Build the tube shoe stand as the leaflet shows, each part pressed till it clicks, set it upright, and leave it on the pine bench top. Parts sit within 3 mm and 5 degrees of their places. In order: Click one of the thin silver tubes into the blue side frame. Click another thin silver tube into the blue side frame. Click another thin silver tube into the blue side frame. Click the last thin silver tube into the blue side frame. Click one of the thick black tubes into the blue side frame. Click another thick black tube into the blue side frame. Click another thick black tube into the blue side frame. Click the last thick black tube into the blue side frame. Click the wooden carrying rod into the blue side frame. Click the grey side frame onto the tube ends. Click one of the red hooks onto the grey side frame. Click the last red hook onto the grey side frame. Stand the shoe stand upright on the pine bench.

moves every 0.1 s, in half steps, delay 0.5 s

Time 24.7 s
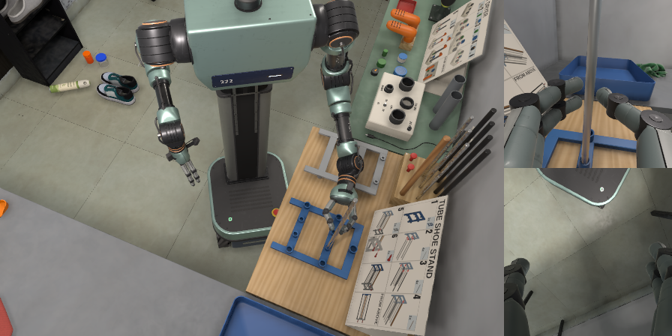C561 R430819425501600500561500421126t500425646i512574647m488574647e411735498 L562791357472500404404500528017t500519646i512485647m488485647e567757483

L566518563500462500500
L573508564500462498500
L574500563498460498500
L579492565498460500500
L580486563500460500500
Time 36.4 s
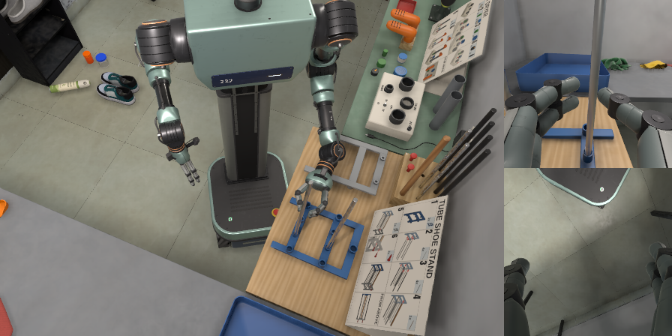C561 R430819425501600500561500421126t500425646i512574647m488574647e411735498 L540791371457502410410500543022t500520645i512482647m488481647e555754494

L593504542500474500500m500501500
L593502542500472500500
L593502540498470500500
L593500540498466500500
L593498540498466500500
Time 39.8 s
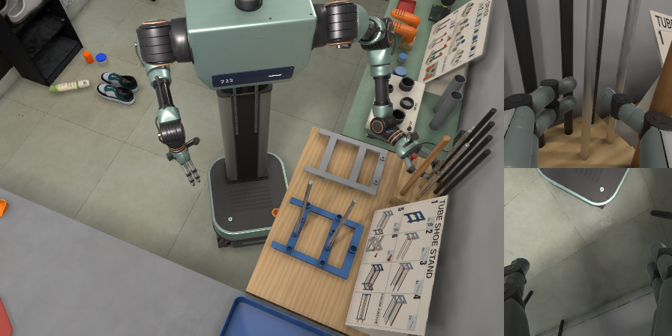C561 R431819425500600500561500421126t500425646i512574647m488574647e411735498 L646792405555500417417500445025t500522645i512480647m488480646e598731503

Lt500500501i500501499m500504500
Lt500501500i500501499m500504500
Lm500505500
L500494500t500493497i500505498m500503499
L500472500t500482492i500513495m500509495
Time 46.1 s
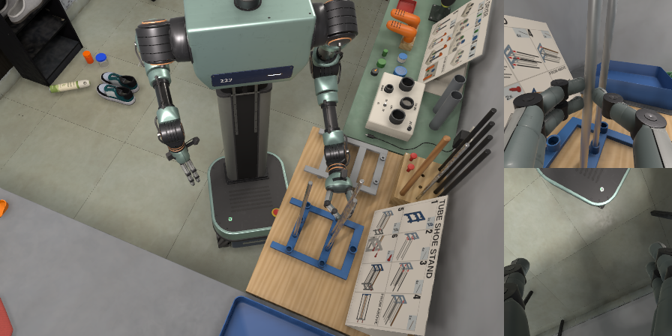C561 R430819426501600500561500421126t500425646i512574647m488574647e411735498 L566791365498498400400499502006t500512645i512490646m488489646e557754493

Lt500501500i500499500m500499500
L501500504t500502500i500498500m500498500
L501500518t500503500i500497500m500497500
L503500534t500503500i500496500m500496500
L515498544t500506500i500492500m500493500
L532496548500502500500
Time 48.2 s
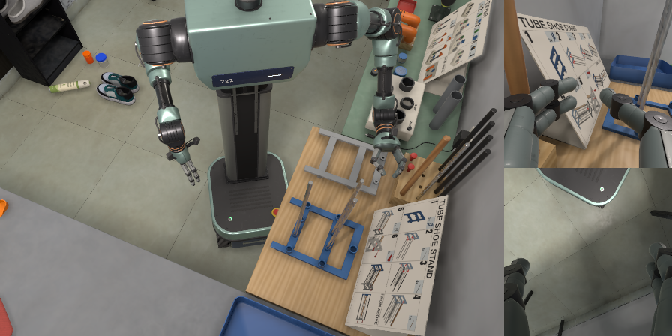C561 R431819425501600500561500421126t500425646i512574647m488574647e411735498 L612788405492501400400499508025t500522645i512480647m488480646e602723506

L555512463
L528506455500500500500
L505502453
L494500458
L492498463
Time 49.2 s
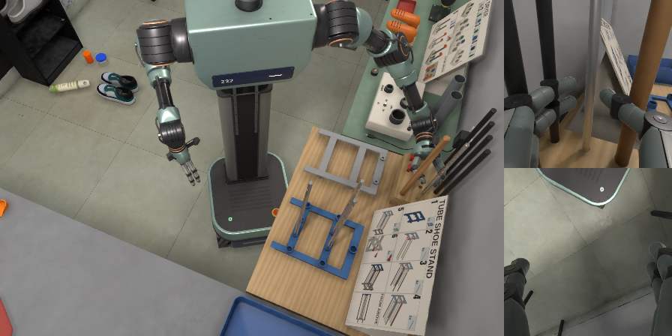C561 R431819425500600500561500421126t500425646i512574647m488574647e411735498 L643792396489500401401500511025t500522645i512480647m488480646e607733487

hold
L498498498
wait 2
L495498497t500496500i500504500m500503500
L493498495t500495500i500505500m500504500
L493498497i500505500
Lt500495500i500505500m500504500
Lt500495500i500505500m500504500
Li500505500m500504500
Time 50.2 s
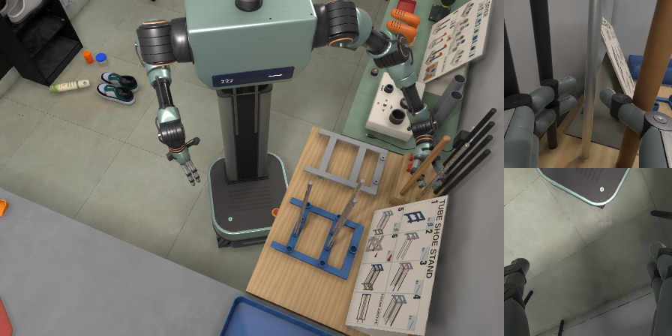C561 R431819425500600500561500421126t500425646i512574647m488574647e411735498 L643792394489500401401500511025t500522645i512480647m488480646e607733486

Lt500495500i500505500m500504500
Lt500501500i500501500m500504500
Lt500499499i500502499m500501500
L498494498t500489495i500509496m500507497
L500474498t500479490i500516493m500513494
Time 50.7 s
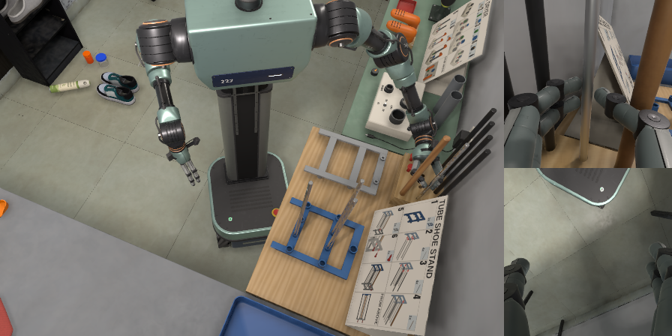C561 R431819425500600500561500421126t500425646i512574647m488574647e411735498 L642792394489500401401500511012t500515645i512486647m488485646e607733486

L500450500t500473485i500521490m500519491
L498428502t500475486
L497420505
L493436523500504500500
L491460546500508498500
L473480563498516498500
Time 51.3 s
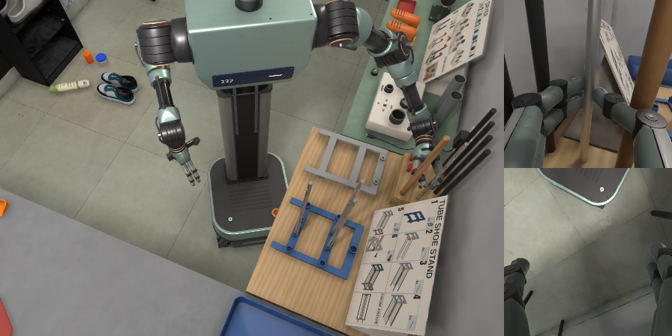C561 R431819425500600500561500421126t500425646i512574647m488574647e411735498 L642790394489500401401500511007t500512645i512489647m488488646e609731487

L447492565498526500500
L420498545498530500500
L401502517498528500500
L397506489500520500500
L397508473500514500500
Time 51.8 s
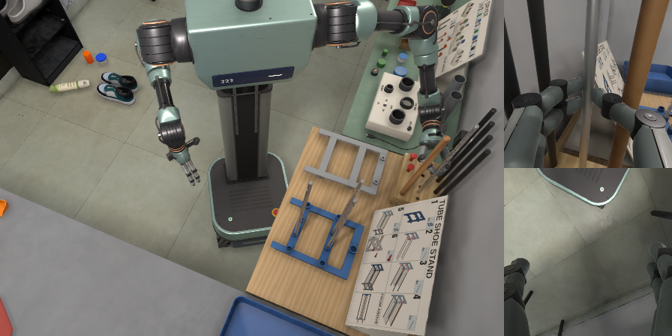C561 R431819425500600500561500421126t500425646i512574647m488574647e411735498 L641773401485501401401500515006t500511645i512489646m488488646e622705491

L400510467500510500500
L399512463
L401512461502504500500
L401512459
L400512457
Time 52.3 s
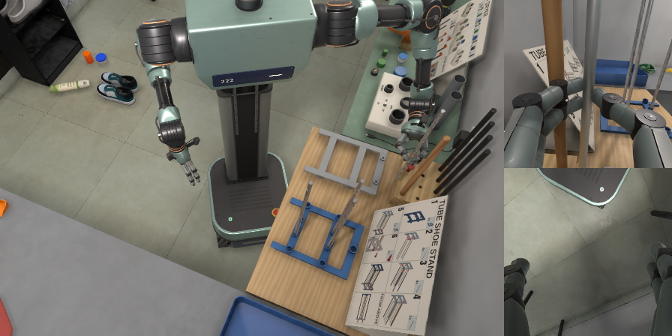C561 R431819425500600500561500421126t500425646i512574647m488574647e411735498 L620774408465500406406500535006t500511645i512489646m488488646e622703493

L401512459
L399510463
L398510467
L396510471
L393508476
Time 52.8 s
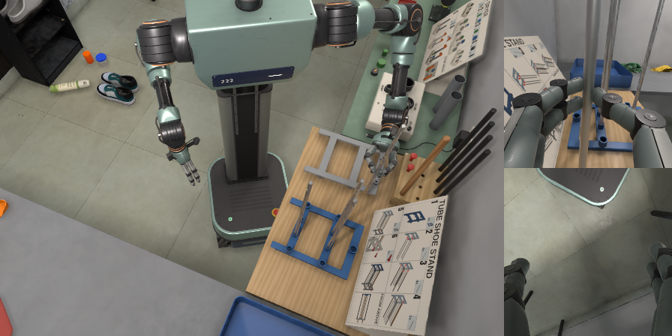C561 R431819425500600500561500421126t500425646i512574647m488574647e411735498 L590778397460500408408500540006t500511645i512489646m488488646e608720502

L394508482502500500500
L399508485502498500500
L413506477500496500500
L434508468500496500500t500477488m500519491
L460510464
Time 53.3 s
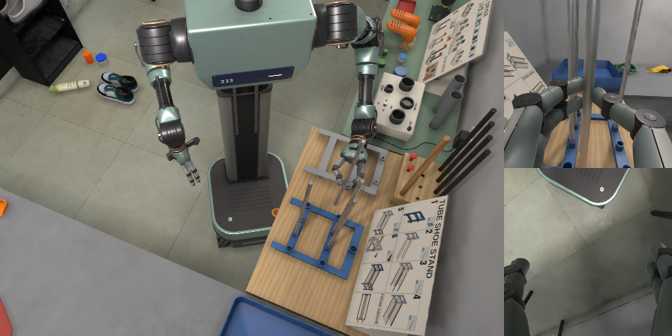C561 R431819425500600500561500421126t500425646i512574647m488574647e411735498 L566781388460500408408500540006t500511645i512489646m488488646e587735507

L480510465
L495506479
L499502494
L500500500
hold
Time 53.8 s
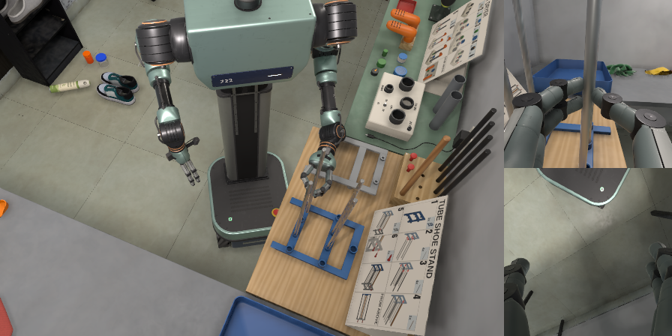C561 R430819425501600500561500421126t500425646i512574647m488574647e411735498 L541782382464499407407500536006t500511645i512489646m488488646e555746507

hold
hold
L502500500
L504502499
hold
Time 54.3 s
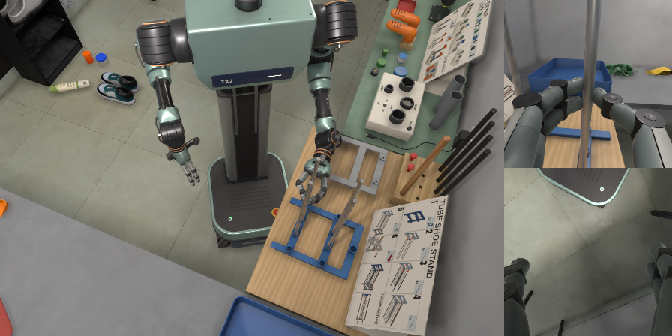C561 R431819425501600500561500421126t500425646i512574647m488574647e411735498 L539784378463500407407500537006t500511645i512489646m488488646e551749503

hold
hold
L498502500
L498506500502500502500
L500510500
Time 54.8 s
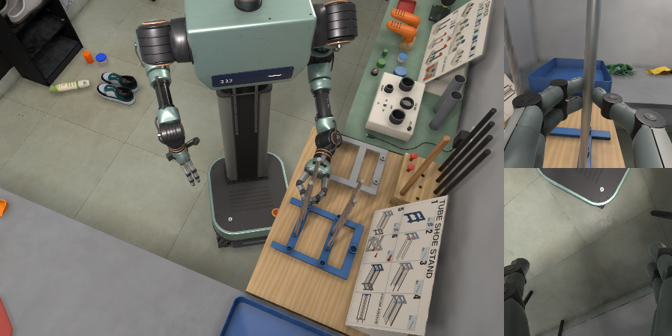C561 R430819425501600500561500421126t500425646i512574647m488574647e411735498 L539784378463500407407500537006t500511645i512489646m488488646e551749503

L500510500
L500512500
L500512500
hold
hold
hold
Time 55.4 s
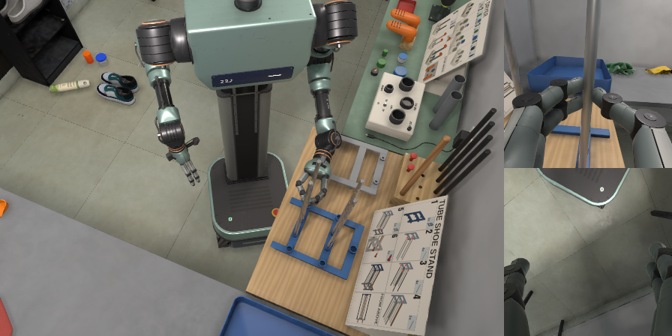C561 R430819425501600500561500421126t500425646i512574647m488574647e411735498 L539786378463500407407499537006t500511645i512489646m488488646e551749502

L500506500
L500514500
L500518500
L502518498m500520490
L502520500
L500526502
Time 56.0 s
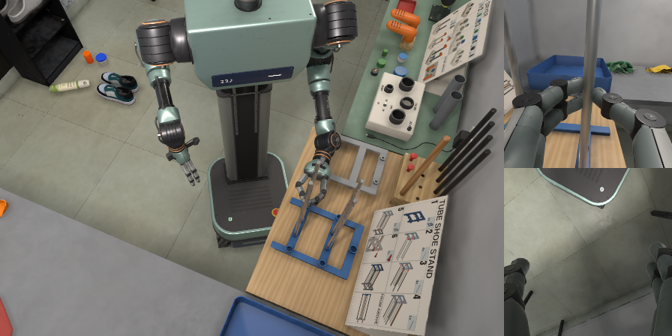C561 R430819425501600500561500421126t500425646i512574647m488574647e411735498 L539788378463500407407499537006t500511645i512489646m488488646e551750501

Lt500476486m500518491
hold
L500512502
L502502502
L502500502
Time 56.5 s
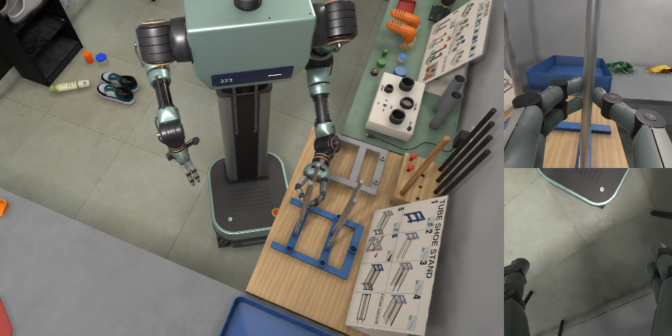C561 R430819426501600500561500421126t500425646i512574647m488574647e411734498 L539790377463499407407499537006t500511645i512489646m488489646e551751499

hold
hold
Lt500482491i500516493m500514494
L500500502t500494497i500506498m500505498
Lt500501500i500499500m500499500
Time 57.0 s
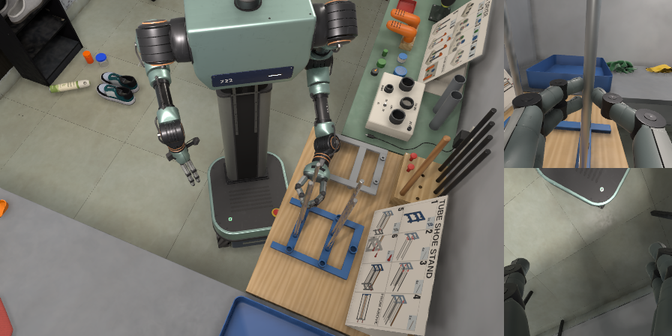C561 R430819425501600500561500421126t500425646i512574647m488574647e411735498 L539790377463500407407499537006t500511644i512489647m488488646e551751500

L503500504t500502500i500498500m500498500
L507500517t500503500i500497500m500497500
L515502532t500503500i500496500m500496500
L530504540500496500500t500508500i500491500m500492500
L547508539500492500500t500508501
L568512536498484500500
L584514532498478500500
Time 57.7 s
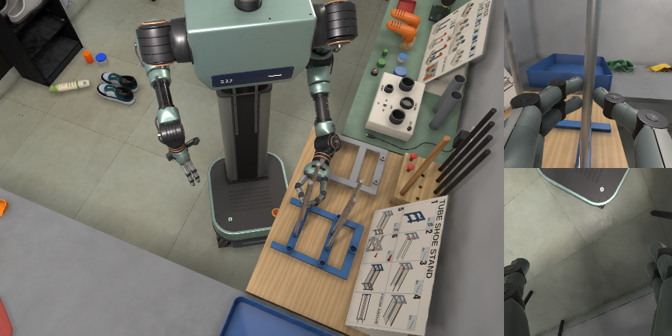C561 R430819425501600500561500421126t500425646i512574647m488574647e411735498 L539790378463500407407499537010t500514645i512487647m488486646e551751500

L592514534500472498500
L594512534500470498500t500501500
L595510536500466500500
L593506536500464500500
L593502536500464500500
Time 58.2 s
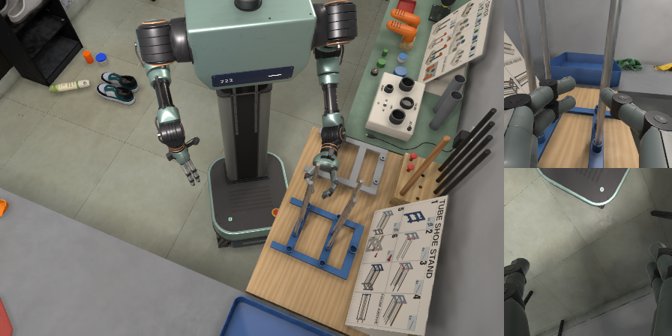C561 R430819425501600500561500421126t500425646i512574647m488574647e411735498 L552793388471500404404499529027t500522646i512478647m488479646e560746507

L595500536500464500500
L595498536500462500500
L592496534500462500500
L594496534500460498500
L596494534498460498500
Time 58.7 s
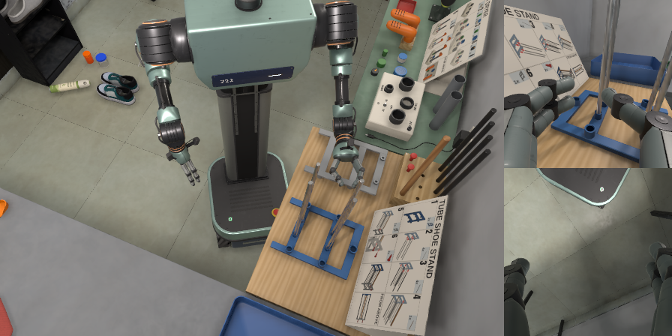C561 R430819425501600500561500421126t500425646i512574647m488574647e411735498 L581795399502501400400499498029t500523646i512477647m488478646e572738513

L596494534498462500500
L594494532500462500500
L596494532500462500500
L596494532500462500500
L594494532500462498500
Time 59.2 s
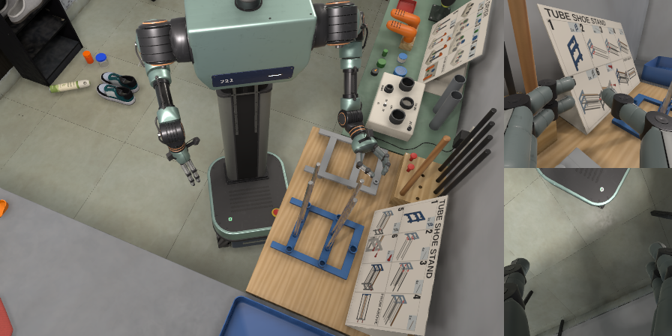C561 R431819425501600500561500421126t500425646i512574647m488574647e411735498 L608794409535500407407500465029t500523646i512477647m488478646e580733514

L594494532500460498500
L592494532498462500500
L592494532498462500500
L585494525500468500500
L573494515500474500500
